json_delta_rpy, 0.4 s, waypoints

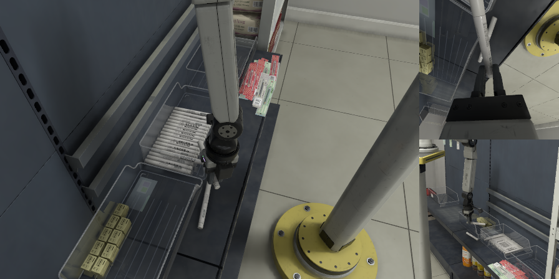R 370 -154 126, 9 -5 -99, -98 15 -10, 12. Camera 574 198 719, -31 -58 -75, -89 46 1

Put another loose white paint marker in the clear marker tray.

{"arm": {"position": {"x": -23.1, "y": -100.0, "z": 0.9}, "rotation": {"roll": -2.1, "pitch": 3.9, "yaw": 27.1}, "grip": 0.00}}
